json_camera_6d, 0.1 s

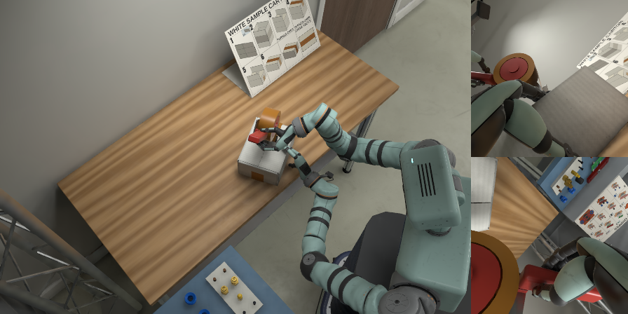R 82 -64 1346, -85 -24 47, -34 93 -14, 18, tips 12 20 104, 19 47 104, 4 53 106. L 188 -5 1555, -59 -32 74, 35 72 60, 81, tips 13 10 103, 18 -89 104, 3 -90 105. Base. Camera 1419, -4 -49 -87
{"right": {"position": [0.082, -0.064, 1.346], "rotation": [0.404, 0.273, 0.873, -0.336, 0.932, -0.136], "gripper": 0.018, "thumb": [0.012, 0.020, 0.104], "index": [0.019, 0.047, 0.104], "middle": [0.004, 0.053, 0.106]}, "left": {"position": [0.188, -0.005, 1.555], "rotation": [0.722, -0.615, 0.315, 0.353, 0.720, 0.598], "gripper": 0.081, "thumb": [0.013, 0.010, 0.103], "index": [0.018, -0.089, 0.104], "middle": [0.003, -0.090, 0.105]}, "base": [0.000, 0.000, 0.000]}

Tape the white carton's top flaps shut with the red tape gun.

{"right": {"position": [0.074, -0.042, 1.337], "rotation": [0.404, 0.267, 0.875, -0.336, 0.933, -0.129], "gripper": 0.002, "thumb": [0.028, 0.059, 0.086], "index": [0.017, 0.031, 0.096], "middle": [0.004, 0.037, 0.097]}, "left": {"position": [0.188, -0.005, 1.556], "rotation": [0.723, -0.615, 0.315, 0.354, 0.721, 0.596], "gripper": 0.081, "thumb": [0.013, 0.010, 0.104], "index": [0.017, -0.090, 0.105], "middle": [0.003, -0.089, 0.106]}, "base": [0.000, 0.000, 0.000]}
